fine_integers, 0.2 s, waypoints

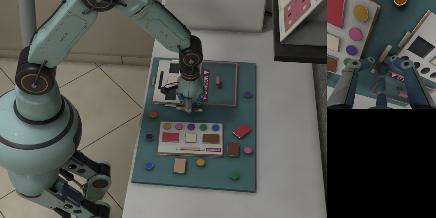R 447 -5 43, 0 0 -100, 19 98 0, 14, tips 0 -16 147, 12 8 146, -12 8 146. Base. Camera 344 -1211 1408, 1 66 -75, 100 -4 -3
44684,-464,4336,2934,31241,-39,1358,0,-1569,14655,1224,770,14598,-1198,768,14579,0,0,0

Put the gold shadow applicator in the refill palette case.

44315,211,6087,4816,31008,-42,980,0,-1356,14575,1083,633,14574,-1131,622,14519,0,-2,0
